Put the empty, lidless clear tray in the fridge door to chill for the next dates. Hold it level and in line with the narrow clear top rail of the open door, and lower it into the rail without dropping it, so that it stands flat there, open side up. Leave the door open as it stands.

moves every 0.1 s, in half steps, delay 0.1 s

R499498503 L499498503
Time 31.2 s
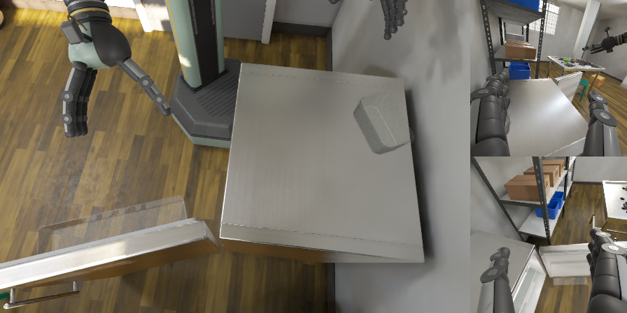C569 R454604308522549416403502475126t500425645i523574647m500574647r477574647e380544411 L575620384451508413413492548126t500576645i523426647m500426647r477426647e602659505

Re491514489
Re475540478
Re469556468
Re471560464
Re475558463
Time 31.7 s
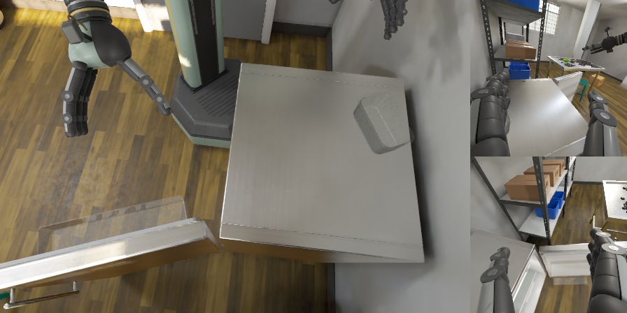C569 R454605308523549416403502475126t500425645i523574647m500574647r477574647e375552407 L575620384451508413413492548126t500576645i523426647m500426647r477426647e602659505

Re480558463
Re484560463
Re488560461
Re492558460
Re497558460
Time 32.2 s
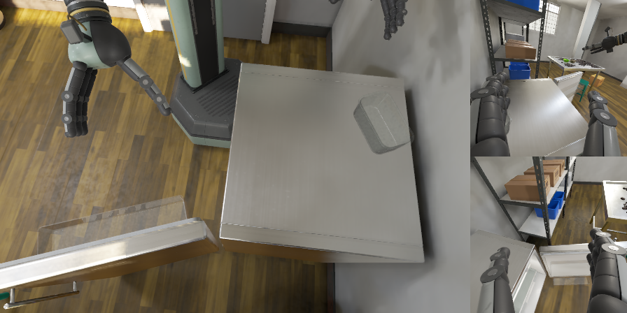C569 R454605308523549416403502475126t500425645i523574647m500574647r477574647e369568398 L575620384451508413413492548126t500576645i523426647m500426647r477426647e602659505

R501496502e499552463
Re503548463
R499498503498500501500e505548466
R501500502t500502500i500498500m500498500r500498500e503538475 L500500504
R510506501500496500500t500506500i500494500m500494500r500494500e504522484 L501498513
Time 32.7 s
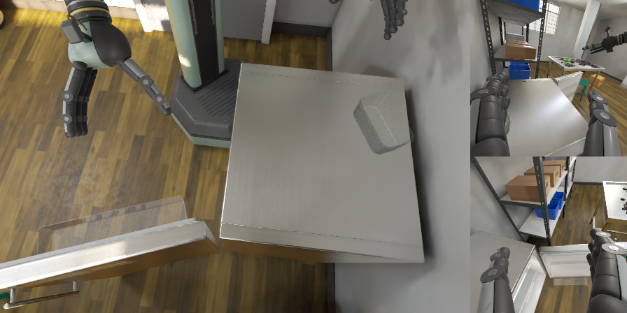C569 R454604308523549416403502475126t500425645i523574647m500574647r477574647e369582389 L575620384451508413413492548126t500576645i523426647m500426647r477426647e602659505

R522514501502490499500t500509500i500491500m500491500r500491500e499508498 L503498528
R540526504502482499500t500510500i500490500m500490500r500490500e496502505 L505498546
R557534505500474500500t500510500i500490500m500490500r500490500e499508498 L507498561
R575538511501468502500t500508500i500489500m500489500r500489500 L509498572
R587540515502466503500t500507500i500489500m500489500r500489500 L509500576
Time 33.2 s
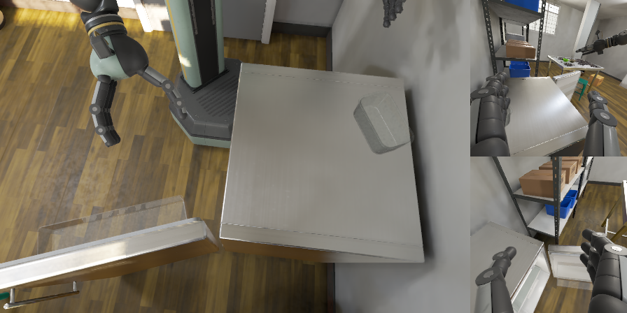C569 R462610307533549420407502463108t500436646i523562647m500562647r477562647e369586387 L577620393451508413413492548126t500576645i523426647m500426647r477426647e601659514

R594540520500468504500t500506499i500489499m500489499r500489499 L509498576
R597536521501468506500t500506499i500489499m500489499r500489499 L508498575
R595530522500470507500t500507499i500489500m500489500r500489500 L508498568
R598528522501472509500t500508499i500489500m500489500r500489500 L508498559
R598524522501474509500t500509499i500494500m500494500r500494500 L505500544
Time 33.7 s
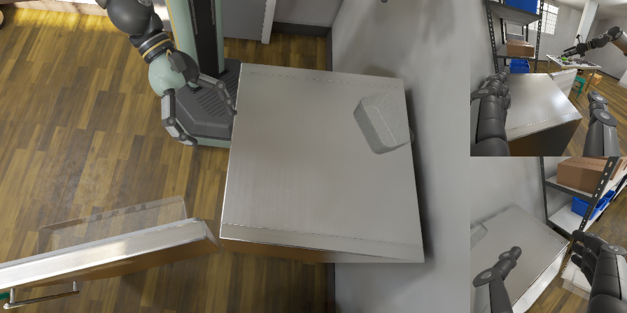C569 R491622313554553435424497435081t500446645i523544646m500544646r477544646e378595372 L580620414452508413413492548126t500576645i523426647m500426647r477426647e594658533

R599524524501474509500t500510500i500495500m500495500r500495500 L503500528
R598524527499474510500t500510500i500496500m500496500r500496500
R596522531500476512500t500510500e595538440
R598520534502478511500t500503500i500497500m500497500r500497500e599518447
R596520535502478511500i500499500m500499500r500499500e586494457 L499498503
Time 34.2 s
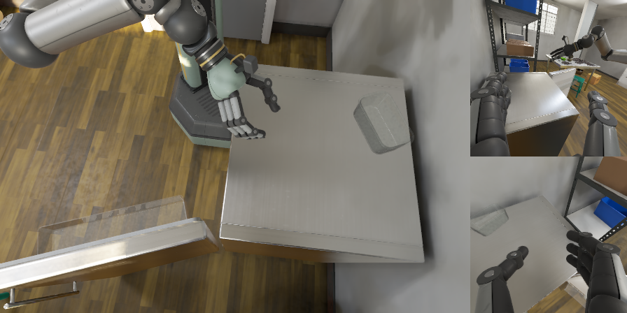C569 R519629320563560450443492418061t500458645i523537646m500537646r477537646e403609352 L580620419451508413413491548126t500576645i523426647m500426647r477426647e590658537

R594522539502478511500t500502500e584478465
R593522542502478511500t500504500i500498500m500498500r500498500e589484469
R592524543502478511500t500513498i500494499m500494499r500494499e588484475
R592524543499478510500t500501500i500499500m500499500r500499500e586484480
R589524546499480510500t500501500i500501500m500501500r500501500
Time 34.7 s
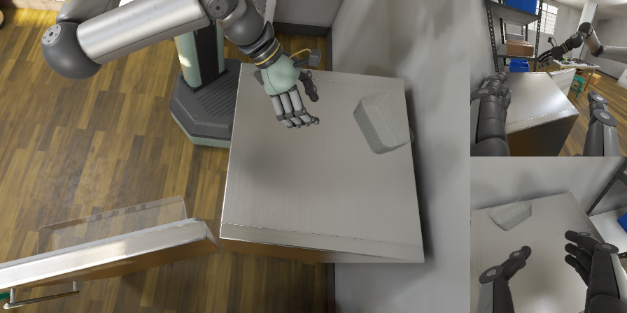C569 R546636331565567464462488408052t500464644i523534646m500534646r477534646e427606343 L580620419451508413413491548126t500576645i523426647m500426647r477426647e590658537

R588526549499480510500t500497501e594486492
R588524549498480508500e591484499
R587524547498480508500e590494501
R586526548496480509500
R588524549492480507500
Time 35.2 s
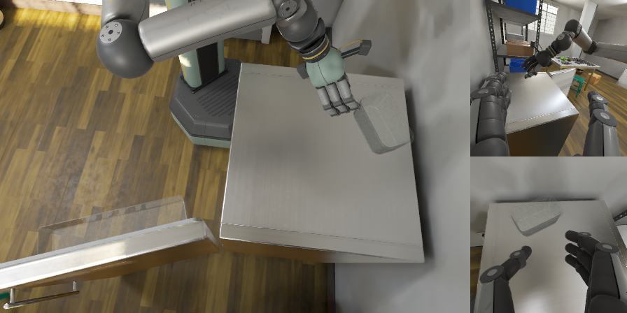C569 R571644344564573476482483403055t500462645i523535646m500535646r477535646e453602341 L580620419451508413413491548126t500576645i523426647m500426647r477426647e590658537

R588524549490478506500
R586524548490478506500e586480522 L497498502
R578522544491480505500e577442526
R564516536491484505500e564432529
R542510523495488503500e548446525
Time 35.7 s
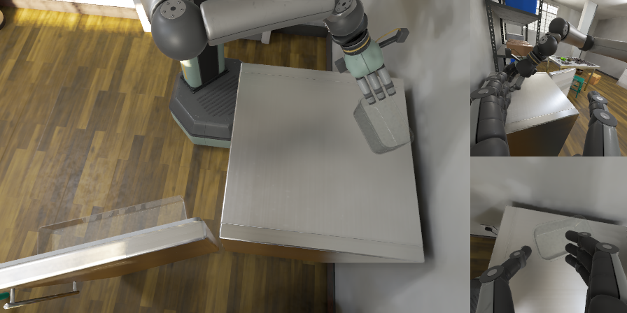C569 R595651356563576482502474403056t500462645i523535646m500535646r477535646e477597347 L581620419451508413413491548126t500576645i523426647m500426647r477426647e590658537

R523506514497492502500e529468517
R508502505
hold
hold
hold
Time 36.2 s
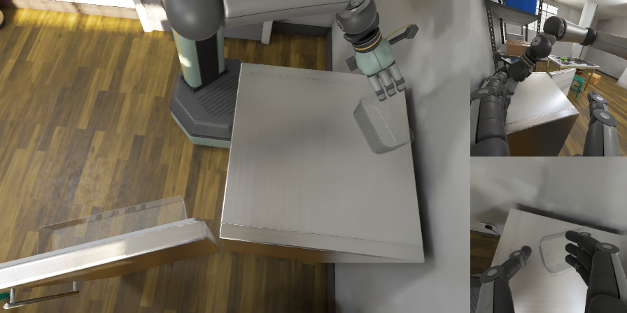C569 R600653359562576483508472404056t500462645i523535646m500535646r477535646e484589351 L580620419451508413413491548126t500576645i523426647m500426647r477426647e590658537

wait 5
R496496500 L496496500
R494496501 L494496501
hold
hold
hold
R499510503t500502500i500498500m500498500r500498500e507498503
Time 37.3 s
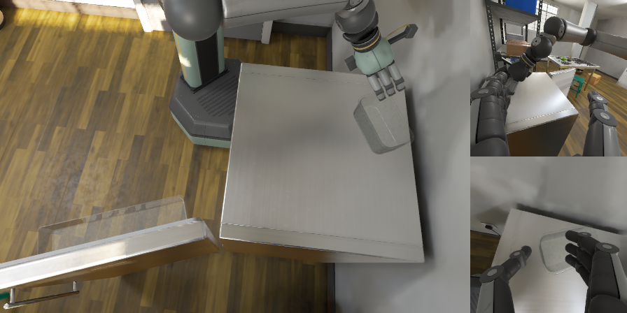C569 R600652359563576483508472404056t500462645i523535646m500535646r477535646e484589351 L580620419451508413413491548126t500576645i523426647m500426647r477426647e590658537

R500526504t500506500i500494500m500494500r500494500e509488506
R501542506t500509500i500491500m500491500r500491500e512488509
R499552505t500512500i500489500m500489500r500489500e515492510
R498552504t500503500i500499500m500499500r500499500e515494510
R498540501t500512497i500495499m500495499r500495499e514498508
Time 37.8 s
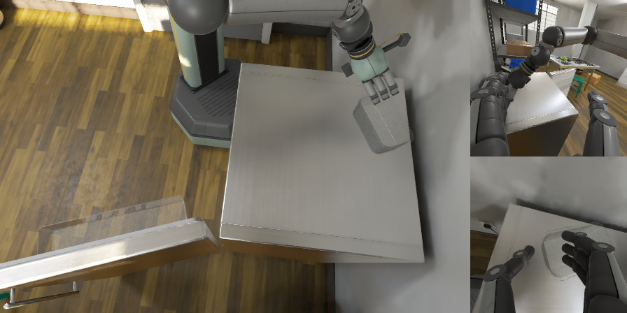C569 R601661360562576483508472404041t500469645i523528646m500528646r477528646e486586352 L580620419451508413413491548126t500576645i523426647m500426647r477426647e590659537

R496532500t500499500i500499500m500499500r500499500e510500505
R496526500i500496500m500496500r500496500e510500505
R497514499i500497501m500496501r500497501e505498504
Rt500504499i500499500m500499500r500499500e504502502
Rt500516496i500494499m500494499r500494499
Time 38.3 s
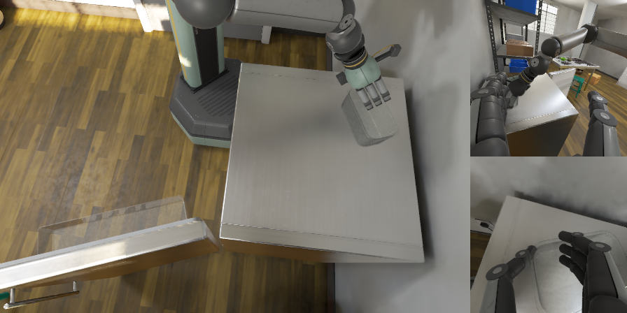C569 R601668360563575483507472404036t500471645i523525646m500525646r477524646e488585354 L580620419451508413413491548126t500576645i523426647m500426647r477426647e590658537

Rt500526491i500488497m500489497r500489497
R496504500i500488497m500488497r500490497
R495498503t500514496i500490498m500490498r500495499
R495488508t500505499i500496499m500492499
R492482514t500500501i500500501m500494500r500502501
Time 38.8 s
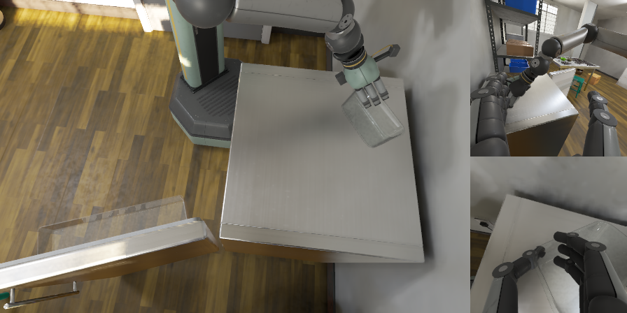C569 R601669361563576482507472404018t500487641i523516644m500523646r477514644e488585354 L580620419451508413413491548126t500576645i523426647m500426647r477426647e591659537

R486480520t500495503i500502502m500497501r500503502
R484484519502502499500
R480488517m500499500
R475494508500504500500t500494502i500503501m500501501r500503501
R473500502500506500500t500492501i500506500m500505500r500506500
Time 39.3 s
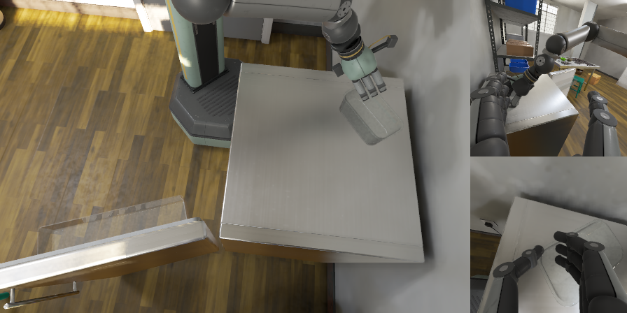C569 R597665365563576483506473404018t500483644i523518646m500519646r477517646e487582353 L580620419451508413413491548126t500576645i523426647m500426647r477426647e590659537

R475508501500506500500t500491501i500507500m500506500r500508500
R479512501500504500500r500506500
R487516501
R494518501
hold
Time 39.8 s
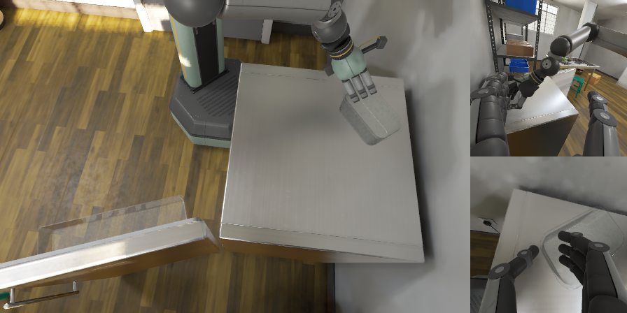C569 R592668365562576480502473404032t500474645i523524647m500524646r477524646e484583352 L580620419451508413413491548126t500576645i523426647m500426647r477426647e590659537

R498502501
hold
hold
hold
R496498500500496500500t500504500i500496500m500497500r500497500
R493498500500488500500t500505500i500495500m500495500r500496500
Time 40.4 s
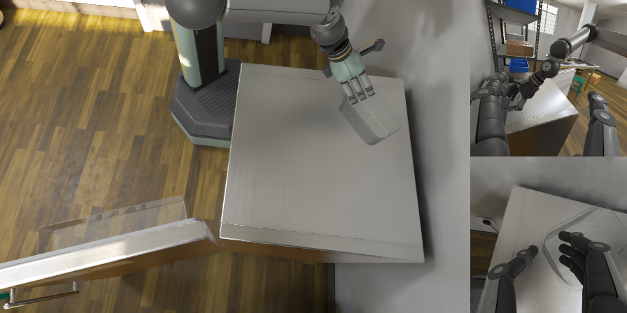C569 R592670365562576480503473404033t500474645i523525647m500525646r477525646e484584352 L580620419451508413413491548126t500576645i523426647m500426647r477426647e590658537

R490498499500482500500t500505500i500495500r500495500
R487498498500478500500t500503499i500499500m500499500r500499500
R488498500500478500500t500510497i500495499m500496499r500495499
R490498499500478500500t500501500i500499500m500498500r500498500e489470502
R493500500500480500500t500505498i500497499m500497499e504448514
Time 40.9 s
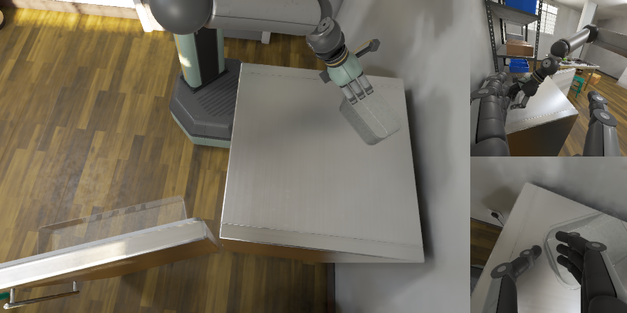C569 R590670365564576491520472406021t500481644i523519646m500520646r477520646e479584349 L580620419451508413413491548126t500576645i523426647m500426647r477426647e590658537

R492498498500486500500t500497501i500501500m500500501e508454516
hold
R496498500502498499500
R497498499
hold
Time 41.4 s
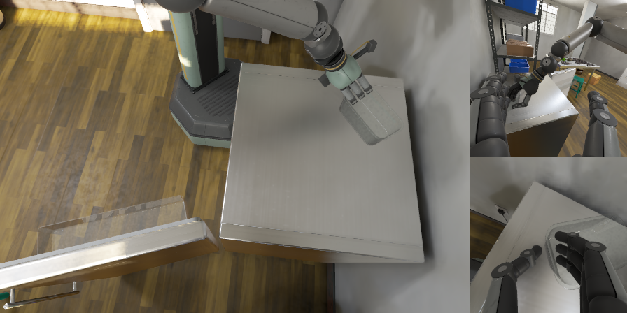C569 R589670365565576497528473408021t500480644i523519646m500519647r477519646e479575352 L580620419451508413413491548126t500576645i523426647m500426647r477426647e590659537

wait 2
Rt500502500i500497500m500496499r500497500
Rt500504500i500496500m500494499r500496500
Rr500496500
Rt500504500i500496500m500495500r500496500
Rt500504500i500501500m500496500r500496500
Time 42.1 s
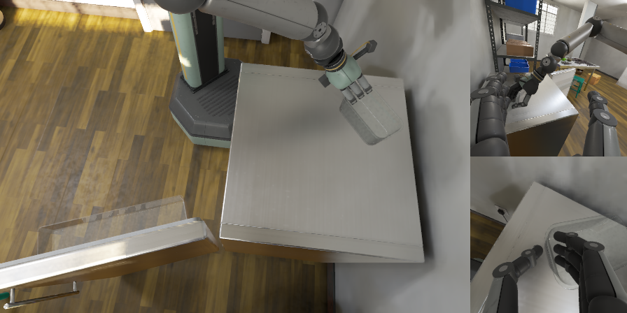C569 R589670365565576497528473408015t500482644i523517646m500515646r477516646e479575352 L580620419451508413413491548126t500576645i523426647m500426647r477426647e590659537

Rt500504500m500496500r500496500
Rt500504500m500496500r500496500
Rt500504500m500496500r500495500
Rt500504500m500496500
Rt500504500m500495500r500495500
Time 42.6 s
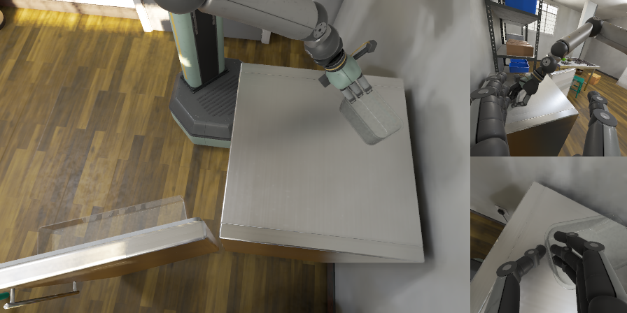C569 R589670365565576497528473408006t500487644i523518646m500510646r477511646e479575352 L580620419451508413413491548126t500576645i523426647m500426647r477426647e590659537

Rt500504500m500495500r500495500
Rt500504498i500498499m500498499r500498499
Rt500513493i500492497m500494496r500493496
Rt500522487i500487496m500489494r500488494
Rt500523486i500488496m500487493r500487493
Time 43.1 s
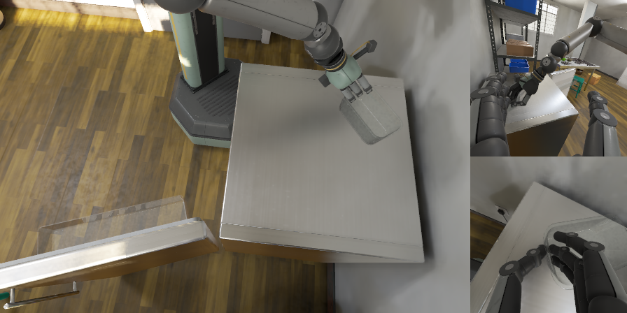C569 R589670365565576497528473408000t500490644i523516646m500507647r477508647e479575352 L580620419451508413413491548126t500576645i523426647m500426647r477426647e590659537

Rm500486494r500486494
hold
Rm500487494
hold
R497490499
R497478499
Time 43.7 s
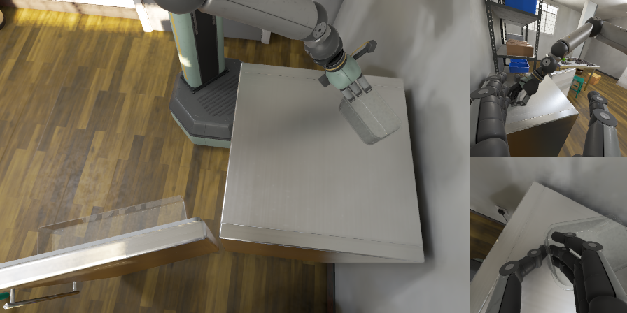C569 R589670365565576497528473408000t500491643i523514645m500506646r477507646e479575352 L580620419451508413413491548126t500576645i523426647m500426647r477426647e590659537

R492466498
R481454495e480468503
R474452492t500522488i500488495r500488494
R474466492
R480484494
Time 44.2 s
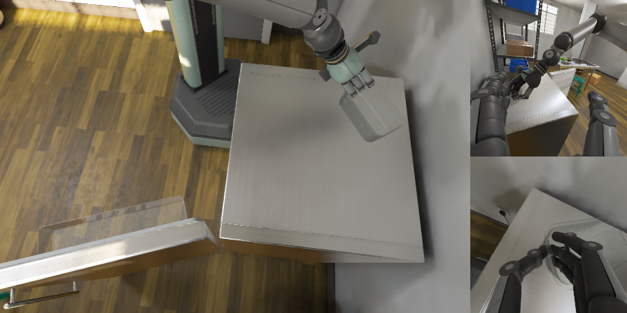C569 R586660364565576497528473408000t500492643i523514646m500506646r477506646e474569352 L580620419451508413413491548126t500576645i523426647m500426647r477426647e590658537

R491492496
hold
hold
hold
R485498495497504499500
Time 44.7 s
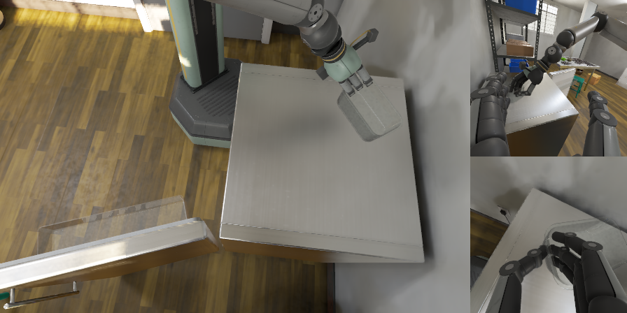C569 R584658363565576498528473408000t500492643i523514646m500506646r477506646e472567351 L580620419451508413413491548126t500576645i523426647m500426647r477426647e590658537

R471498487497510499500
R450498479498516501500
R431496472498522501500
R417496464497530499500
R411498461497532499500
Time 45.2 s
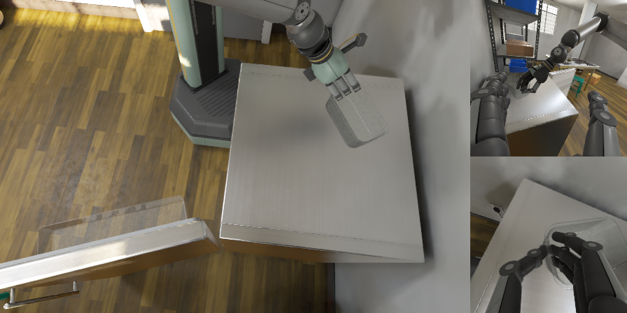C569 R577659359564576491520472406000t500492643i523514646m500506646r477506646e464566350 L580620419451508413413491548126t500576645i523426647m500426647r477426647e590658537

R407498458498534501500e441488496
R404498458498534501500e442486500
R407496458498534501500e438504494
R407496458498534501500e435518490
R407498458498534501500e435526490
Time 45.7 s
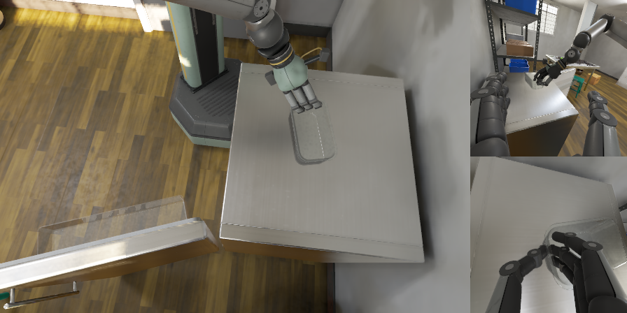C569 R552658348558576471490471405000t500492643i523514646m500506646r477506646e447564348 L580620419451508413413491548126t500576645i523426647m500426647r477426647e590658537

R408498457498534501500e438528494
R408498457498534501500e442528498
R407498458497534502500e443528499
R408498457497534502500e450524502
R408498457497534502500e448528503
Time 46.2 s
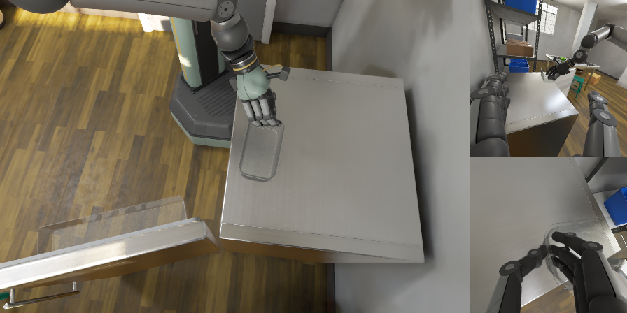C569 R523658335544576452458470414000t500492643i523514646m500506646r477506646e428572347 L580620419451508413413491548126t500576645i523426647m500426647r477426647e590658537

R408498457498534501500t500521488i500487494e446526507
R410498459498534501500
R408498457498534504500
R408498457498534504500
R410498456498534501500
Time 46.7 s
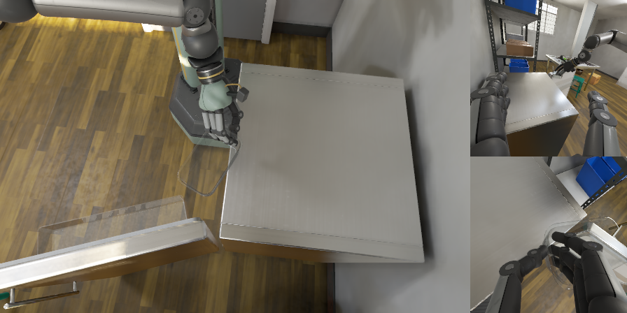C569 R498659322525576440433469432000t500491643i523514645m500506646r477506646e413578350 L580620419451508413413491548126t500576645i523426647m500426647r477426647e590658537

R408498457498534501500
R407498458497534502500e465510516
R408498457497534502500
R410496456497534502500
R411496458499534503500
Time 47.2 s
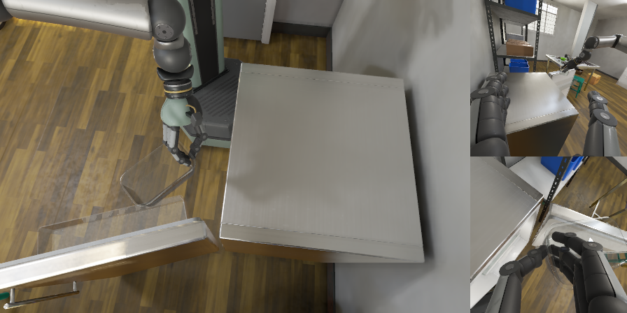C569 R472659310504575434415468457000t500491643i523514645m500506646r477506646e400583355 L580620419451508413413491548126t500576645i523426647m500426647r477426647e590658537

R411496458499534503500
R408500457497534502500
R407506456497532502500
R413514457498528501500
R421536459498522501500
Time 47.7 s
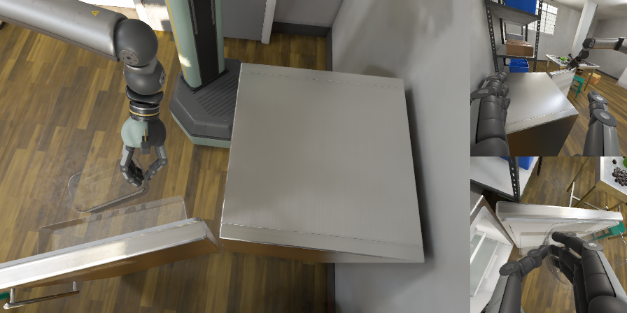C569 R447659298483575436407467486000t500491643i523514645m500506646r477506646e392587360 L580620419451508413413491548126t500576645i523426647m500426647r477426647e590658537

R429558461498514501500
R437572466e470548520
R444580469e470548523
R447580471t500520489i500486494m500486493e476534522
R447580471e483522515
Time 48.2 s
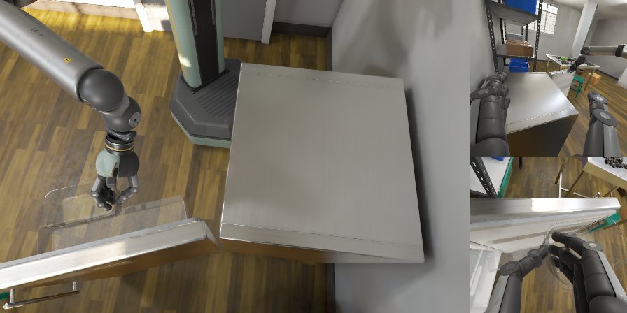C569 R427676287475575438406466497000t500491643i523514645m500506646r477506646e384598366 L580620419451508413413491548126t500576645i523426647m500426647r477426647e591659537

R453574473e492514507
R459566476e498510501
R473544483e504506500
R483528492e504504500
R495510499e504502500
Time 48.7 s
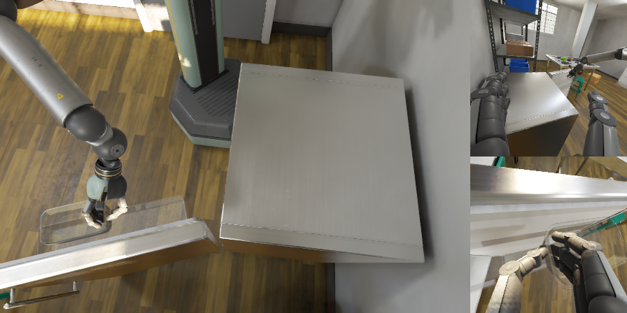C569 R414695279475574438406466498000t500491643i523514645m500506646r477506646e382602367 L580620419451508413413491548126t500576645i523426647m500426647r477426647e591659537

R499500503500500500500e503500501
Re503500501
hold
hold
hold
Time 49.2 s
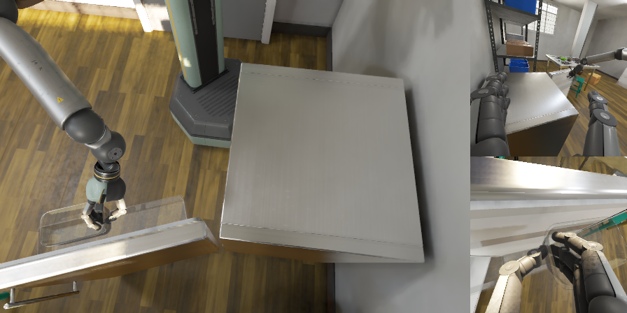C569 R413697279475574438406466497000t500491643i523514645m500506646r477506646e382602367 L580620419451508413413491548126t500576645i523426647m500426647r477426647e590658537

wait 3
R502498503
R505496504
hold
hold
R499498503
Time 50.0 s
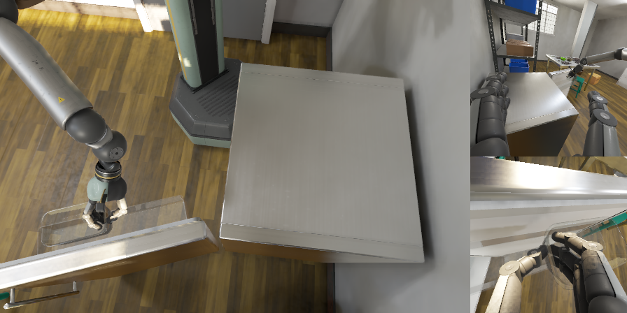C569 R414696279475574438406466497000t500491643i523514645m500506646r477506646e383602367 L580620419451508413413491548126t500576645i523426647m500426647r477426647e590658537

R500498500
R502502492
R504506484
R504520484
R504532488
R501540495500502500500
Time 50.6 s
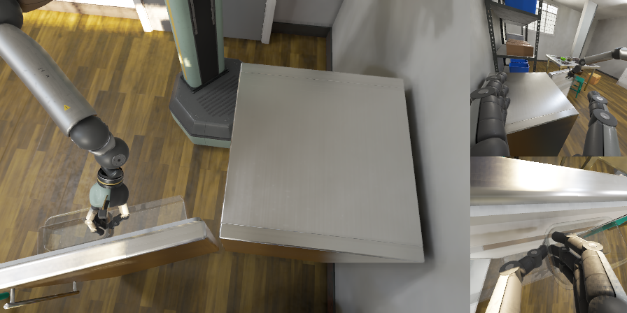C569 R415700275475574438406466497000t500491643i523514645m500506646r477506646e386602364 L580620419451508413413491548126t500576645i523426647m500426647r477426647e590658537

R502542499
R501544502500500500500
R499542503
R499532503
R502522503e507516496
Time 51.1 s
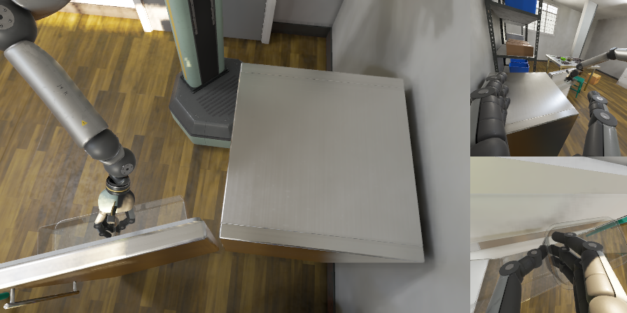C569 R415713274475575438406466498000t500491643i523514645m500506646r477506646e392605359 L580620419451508413413491548126t500576645i523426647m500426647r477426647e590658537

R499514503e503512498
R498510504
R501504502
Rt500519490i500485493r500489495
hold
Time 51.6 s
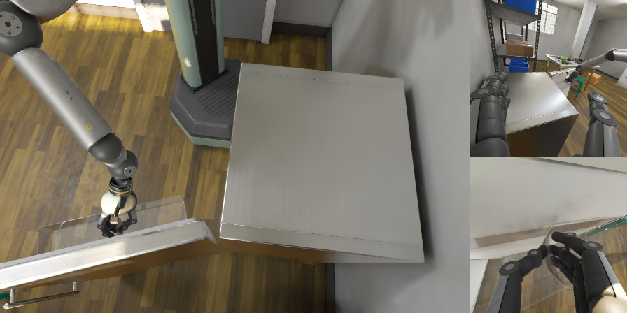C569 R415716274475574438406466498000t500491643i523514645m500506646r477506646e394607358 L580620419451508413413491548126t500576645i523426647m500426647r477426647e590658537

hold
hold
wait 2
R501500502
R500504500499500498500
R501504502
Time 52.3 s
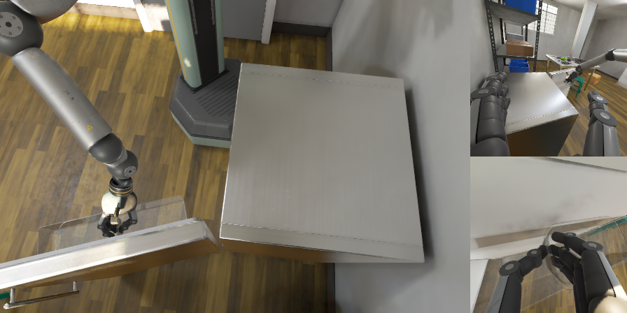C569 R415717274475574438406466498000t500491643i523514645m500506646r477506646e394607358 L580620419451508413413491548126t500576645i523426647m500426647r477426647e590658537

R499500503
hold
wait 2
R500498504
hold
hold
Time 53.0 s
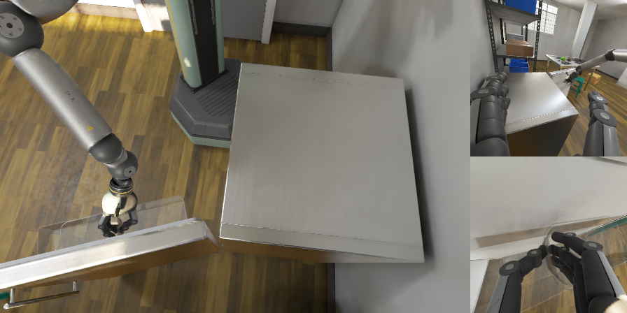C569 R415718274476575438406467498000t500491643i523514645m500506646r477506646e394608357 L580620419451508413413491548126t500576645i523426647m500426647r477426647e590658537

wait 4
Rt500510496i500493497m500493497r500494498
Rt500499500i500499500m500499500r500499500
Ri500501500m500501500r500501500
hold
R499498503t500500499i500501499m500501499r500501499
Rt500499500i500501500m500501500r500501500
Rt500495500i500505500m500505500r500505500
Rt500489501i500511501m500512500r500512500
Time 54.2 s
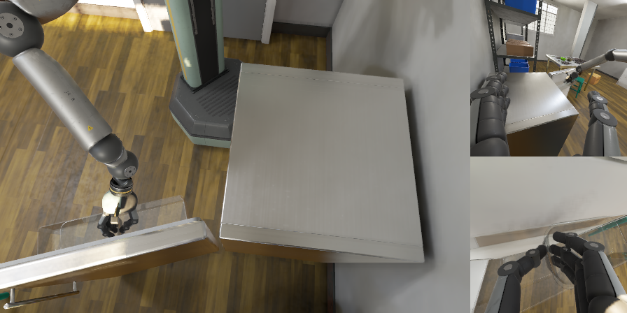C569 R415718275475574438406467498002t500489644i523516645m500508646r477509646e394608358 L580620419451508413413491548126t500576645i523426647m500426647r477426647e590658537

Ri500510501m500511500r500511500
Rt500493501i500506501
Ri500501500
Ri500499500
Ri500498500
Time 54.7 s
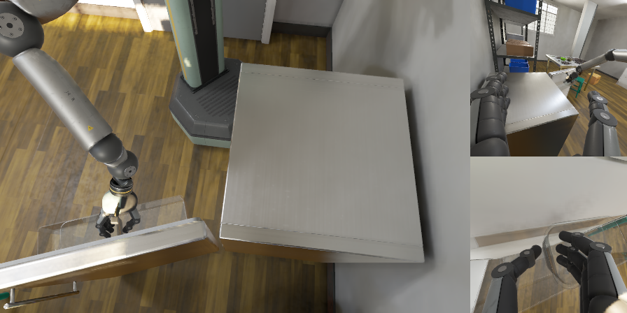C569 R415718275475574438406467498023t500479645i523525646m500520646r477520647e394608357 L580620419451508413413491548126t500576645i523426647m500426647r477426647e590658537

Ri500497500
Ri500497500
Ri500497500
Ri500497500
R501492502t500495500i500502500m500504500r500504500
R501482502t500492500i500506500m500507500r500507500
R498466501t500489500i500510500m500510500r500510500
R498448501t500488500i500512500m500512500r500512500
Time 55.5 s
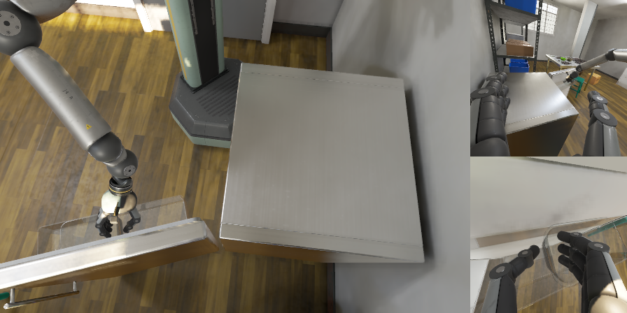C569 R415715275475575438406467498032t500475645i523524646m500524646r477524647e393607358 L580620419451508413413491548126t500576645i523426647m500426647r477426647e590658537

R500432507t500487500i500512500m500512500r500512500
R496424516t500487500i500512500m500513500r500512500
R493426530t500489500i500510500m500511500r500510500
R489434547m500507500r500507500
R488440554
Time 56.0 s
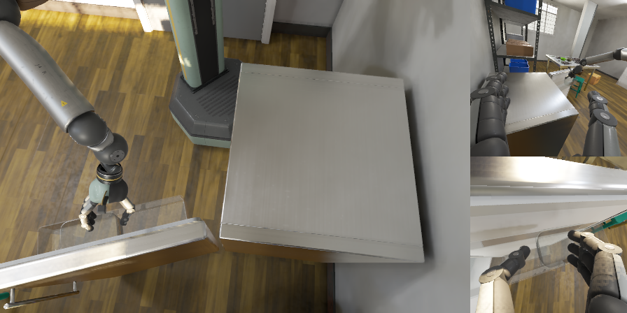C569 R414699278475575438406467498062t500460645i523539646m500540647r477539647e383603366 L580620419451508413413491548126t500576645i523426647m500426647r477426647e590658537

R488448549
R491460538498500501500
R493474527
R496484516
hold
